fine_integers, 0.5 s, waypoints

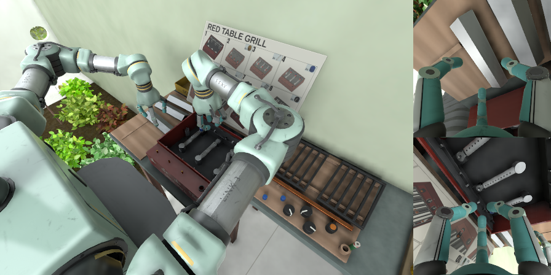R 519 76 138, 13 0 -99, -50 86 -6, 23, tips 0 -20 146, 16 9 147, -17 10 146. L 452 351 59, 0 0 -100, 100 -7 0, 80, tips 0 48 147, 42 -24 147, -42 -24 146. Base. Camera 147 -286 676, 44 47 -77, 67 -74 -7
51927,7583,13845,-7874,29126,-507,2255,0,-1981,14633,1635,914,14666,-1677,953,14638,45224,35060,5925,-22906,-21457,-9,8008,0,4776,14674,4183,-2389,14677,-4169,-2418,14640,0,0,0

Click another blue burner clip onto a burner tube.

47628,-13324,11615,-8449,29957,-159,2323,0,-2018,14633,1709,999,14659,-1641,944,14613,45198,35040,5937,-22904,-21457,-17,8017,0,4835,14670,4217,-2401,14679,-4167,-2430,14633,-4,-17,1
